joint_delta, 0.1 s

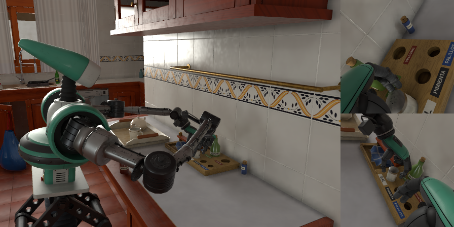R joints 67 52 -50 95 98 -68 -5, 530 -142 149, -18 30 -94, 71 69 8, 69, tips 15 5 124, 24 89 126, 7 89 125, -10 41 66, -22 39 59. L joints 84 26 -82 71 75 -50 9, 646 39 60, 1 -4 -100, -80 59 -3, 54, tips 15 -12 124, 24 -81 125, 6 -82 125, -10 -40 66, -21 -40 59. Torso joints 263. Base. Camera -87 -1137 591, 43 87 -23, 90 -45 -1

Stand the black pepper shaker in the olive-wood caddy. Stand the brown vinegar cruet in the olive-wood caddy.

Rt500500500i500500500m500500500r500500499l500500500 L511503507506505485501501t500500500i500500500m500500500r500501500l500501501 B500500500
